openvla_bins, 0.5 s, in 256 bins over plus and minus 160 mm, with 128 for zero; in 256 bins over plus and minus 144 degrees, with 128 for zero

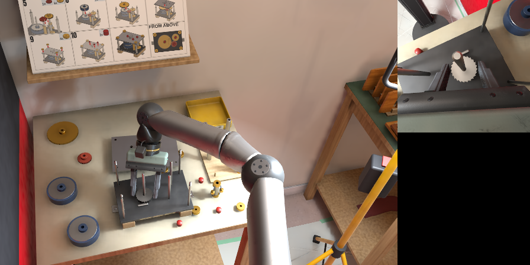R -156 171 1238, -11 97 23, -99 -11 2, 53. Base. Camera 1100, 6 -66 -74

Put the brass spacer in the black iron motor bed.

132 83 78 128 128 128 123 128 128 128
